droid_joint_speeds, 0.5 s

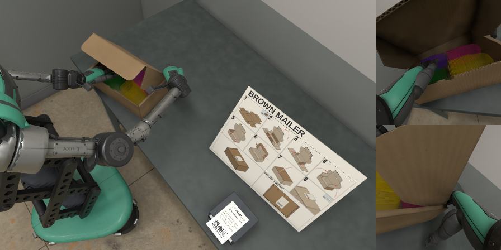R joints 45 19 -46 54 86 -51 -63, 578 -59 875, 8 20 -98, 39 89 21, 96, tips 15 -13 123, 21 106 124, 4 106 125, -13 107 121, -28 105 102. L joints -6 23 -44 120 -29 -75 81, 363 77 867, 21 -15 -97, -89 -44 -12, 30, tips 56 -104 74, 27 -144 97, 4 -153 101, -18 -145 97, -40 -123 85. Torso joints 375. Base. Camera 198 -655 1794, 31 38 -87, 79 -61 2

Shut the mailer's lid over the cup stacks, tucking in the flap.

[0.00, 0.00, 0.00, 0.00, 0.00, 0.00, 0.00, 0.00, 0.000, 0.000, 0.000, 0.000, 0.000, 0.000, 0.000, 0.000, 0.000, 0.000, 0.000, 0.000, 0.000, 0.000, 0.000, 0.03, -0.06, -0.03, -0.05, -0.03, -0.02, -0.01, 0.69, 0.000, 0.000, 0.000, 0.000, 0.000, 0.000, 0.000, 0.000, 0.000, 0.000, 0.000, 0.000, 0.000, 0.000, 0.000, 0.000, 0.000, 0.000, 0.000]
